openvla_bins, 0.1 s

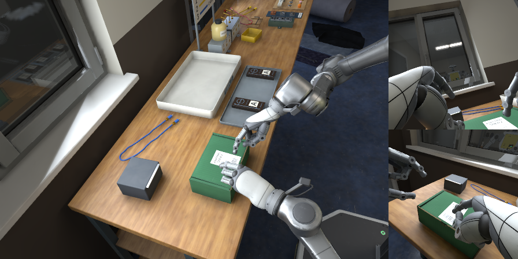R 203 69 929, 4 94 35, -98 -3 19, 0, tips 27 85 102, 31 118 131, 5 43 70, -11 41 63. L 106 125 817, -39 -3 92, 74 58 34, 30, tips 13 -18 134, 16 -83 135, 7 -47 80, -11 -43 71. Base. Camera 1644, -12 -69 -71

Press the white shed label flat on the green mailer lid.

131 111 132 127 130 131 0 128 128 128 128 128 128 128 128 128 128 128 128 128 128 128 128 128 128 75 128 128 128 128 128 128 128 128 128 128 128 128 128 128 128
